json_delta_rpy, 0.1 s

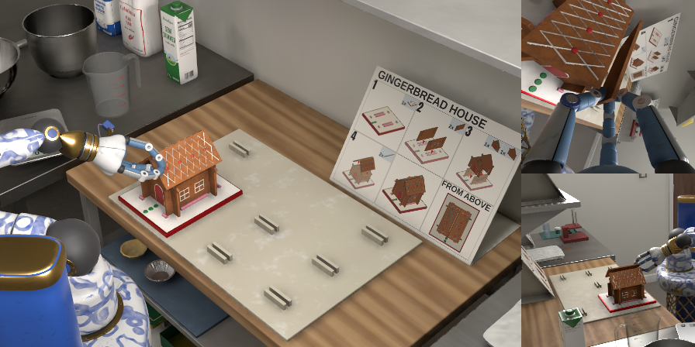R 388 -109 157, 24 -84 -49, -49 -54 68, 2, tips 0 -11 147, 5 6 146, -7 6 145. Base. Camera -1065 -438 1256, 79 6 -61, 6 -100 -2

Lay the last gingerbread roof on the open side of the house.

{"arm": {"position": {"x": 1.3, "y": 0.7, "z": -1.9}, "grip": 0.02}}
